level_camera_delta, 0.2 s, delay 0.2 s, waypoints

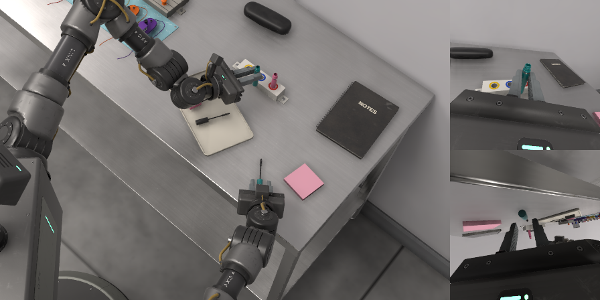R 165 1442 715, 8 57 82, -100 0 9, 30. L 149 1366 1012, 85 21 48, 50 0 -87, 14. Camera 2326, 4 87 49, 100 -5 0

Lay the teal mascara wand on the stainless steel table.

R498423465500500499500 L520522545501501500486
